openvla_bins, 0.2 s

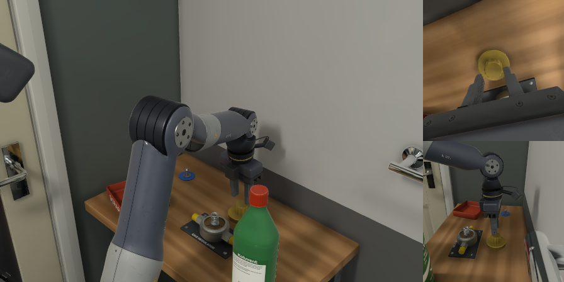R 81 146 1270, 5 85 52, 69 35 -64, 38. Camera 809, 1 -88 -48

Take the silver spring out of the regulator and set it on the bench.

120 119 114 145 145 113 89
